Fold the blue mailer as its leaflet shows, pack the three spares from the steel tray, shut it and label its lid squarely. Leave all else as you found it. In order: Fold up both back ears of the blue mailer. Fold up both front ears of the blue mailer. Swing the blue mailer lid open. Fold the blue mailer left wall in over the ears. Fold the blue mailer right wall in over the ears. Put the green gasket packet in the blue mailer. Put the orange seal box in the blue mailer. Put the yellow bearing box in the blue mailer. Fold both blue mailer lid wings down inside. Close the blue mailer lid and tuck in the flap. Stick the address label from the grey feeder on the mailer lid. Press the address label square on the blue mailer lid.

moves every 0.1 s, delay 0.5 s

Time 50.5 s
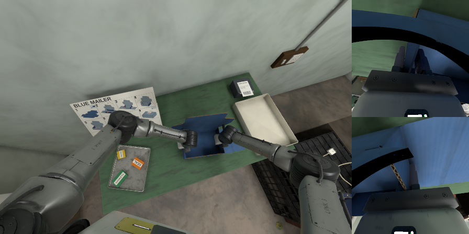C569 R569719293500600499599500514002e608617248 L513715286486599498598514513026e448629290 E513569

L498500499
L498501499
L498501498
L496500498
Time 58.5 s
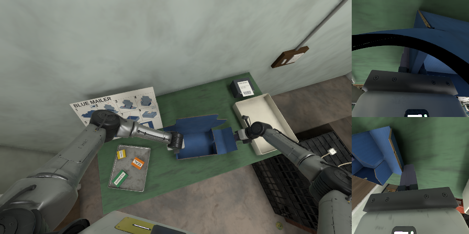C569 R588708296459591495590541511000e620614237 L501717285500600500599500513009e431628291 E513569

R476509496500500501514
R476503496
R486490498500500500527
R492482499e508486502
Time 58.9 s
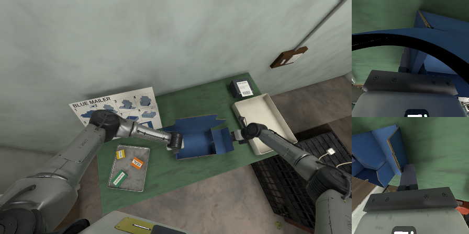C569 R585710295459591495590541511000e618615237 L500717285499600500599501513009e430628291 E513569

R487484498500500500535
R483488498
R481491497500501500527
R480494497
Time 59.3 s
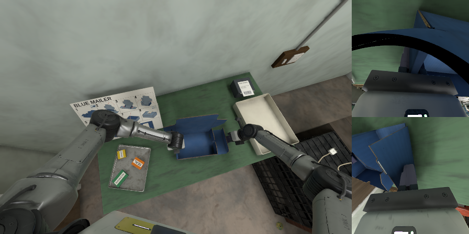C569 R579711294457590495590543511000e618616238 L501717285500600500599500513009e432628291 E513569

R479497497
R478499497
R476500497
R474501497500500499500
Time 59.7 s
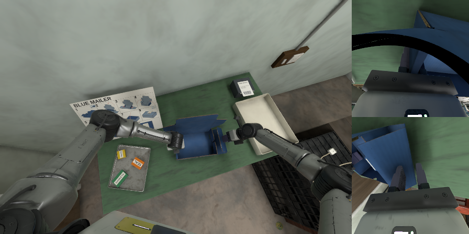C569 R574705294458591495590542511031e620612238 L501717285500600500599500513009e431628291 E513569

R474502497500500497500
R477502498501500493500
R481504498501500488500e488496519
R487508498502500484500
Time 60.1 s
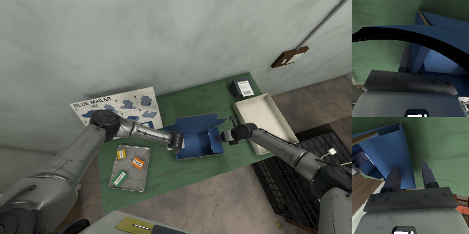C569 R566703293458591495590542511049e620612239 L501717285500600500599500513009e431628291 E513569

R493511499502499482500
R498514499502500481500
R499516499502500481500
R500518499501500486500
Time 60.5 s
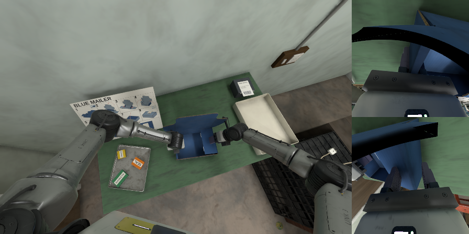C569 R557703292462593496592538511049e617613243 L501717285500600500599500513009e431628291 E513569

R500518499501500490500
R502515499501500490500
R504512499501500488497
R507509500501500486500
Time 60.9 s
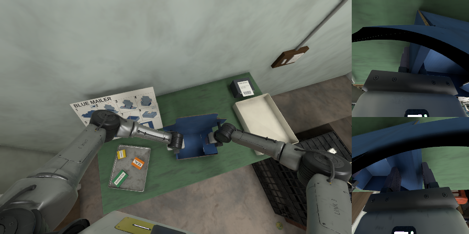C569 R553707292486599498598514512049e610612250 L501717285500600500599500513009e431628291 E513569

R508507500502500486490e486502509
R507505500502500488500
R504503500501500492490
R502503499500500496490
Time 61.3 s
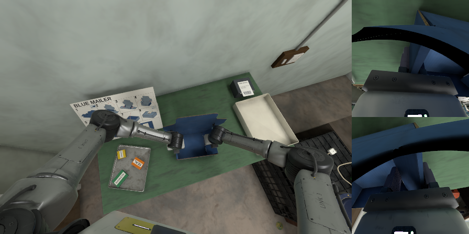C569 R553713292503600501599497512049e604616254 L501717285500600500599500513009e431628291 E513569

R501503499500501498490
R503502499500501499490
R505502499500501498490
R506502500501501497490
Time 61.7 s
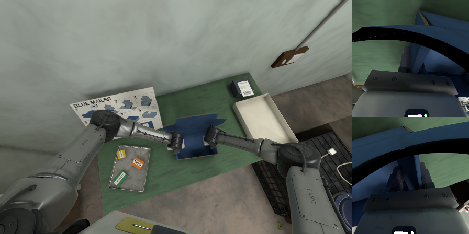C569 R557716292522598503597478512040e598617257 L501717285500600500599500513009e431628291 E513569

R507502500501501496490
hold
R506502500
hold
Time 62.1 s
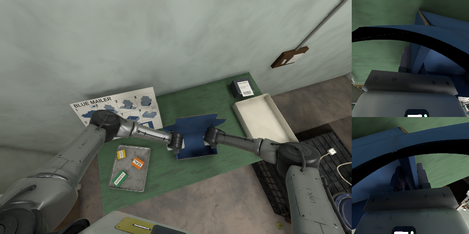C569 R558715292523597503596477513029e599617257 L501717285500600500599500513009e431628291 E513569

R505502500501501496494
hold
hold
R504500500501501498492
